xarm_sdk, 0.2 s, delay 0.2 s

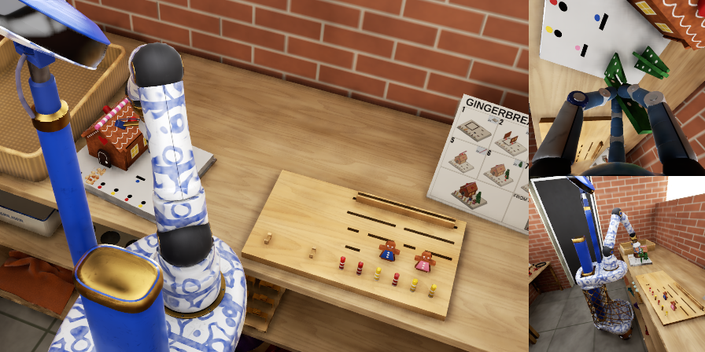R 440 256 962, 31 -2 -95, 94 -13 31, 4, tips 0 -9 145, 9 5 146, -10 6 146. Base. Camera -697 -444 2216, 65 24 -72, 38 -92 3
arm.set_servo_cartesian([439.6, 255.7, 962.0, 162.0, -1.2, 82.8])
arm.set_gripper_position(25)
arm.move_thumb(0.0, -8.7, 144.9)
arm.move_index(9.1, 5.0, 145.8)
arm.move_middle(-9.6, 5.6, 145.6)
base.move(0.0, 0.0, 0.0)

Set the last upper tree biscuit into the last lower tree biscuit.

arm.set_servo_cartesian([440.1, 255.7, 934.4, 161.9, -1.2, 82.8])
arm.set_gripper_position(0)
arm.move_thumb(0.0, -3.8, 142.8)
arm.move_index(-4.9, 0.7, 138.6)
arm.move_middle(5.4, 0.6, 136.6)
base.move(0.0, -0.1, 0.0)
